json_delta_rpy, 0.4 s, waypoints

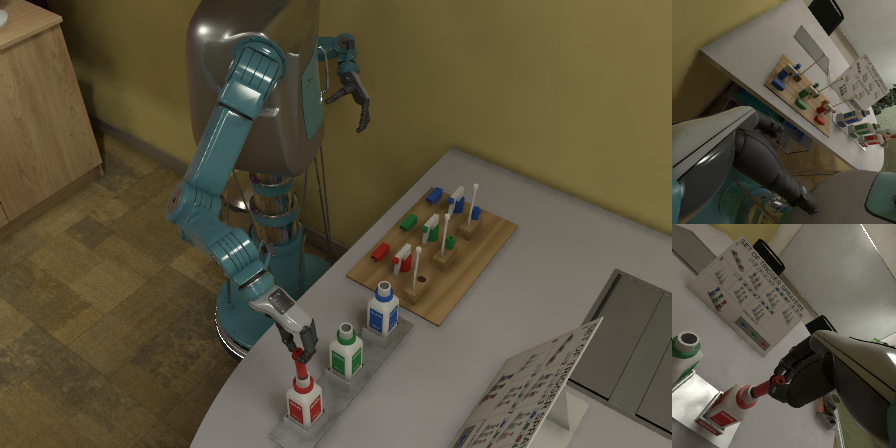R 233 -721 250, 11 -12 -99, 87 -46 15, 13, tips 15 32 124, 21 60 125, 4 60 125. L 190 133 183, -32 -92 -22, -80 14 58, 96, tips 15 12 123, 21 -106 124, 4 -106 125. Base. Camera 428 -1448 1281, -12 71 -69, 99 16 -1

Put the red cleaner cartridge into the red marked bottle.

{"right": {"position": {"x": -0.1, "y": -0.3, "z": -6.2}, "rotation": {"roll": 0.4, "pitch": -1.4, "yaw": -0.1}, "grip": 0.10, "thumb": {"thumb_x": -0.1, "thumb_y": 2.7, "thumb_z": -0.6}, "index": {"index_x": -0.5, "index_y": -0.2, "index_z": -0.9}, "middle": {"middle_x": 0.4, "middle_y": -1.1, "middle_z": -0.1}}, "left": {"position": {"x": 0.2, "y": -0.2, "z": -0.2}}, "base": {"forward": -0.2, "left": -0.1, "turn_left": 0.0}}
